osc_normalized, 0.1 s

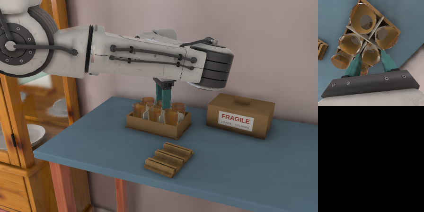R 842 -33 84, 0 0 -100, 72 69 0, 57. Base. Camera 8 -416 461, 83 40 -39, 43 -90 0

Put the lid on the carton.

[0.015, -0.037, 0.050, 0.001, 0.002, 0.027, -0.22, 0.000, 0.000, 0.000]
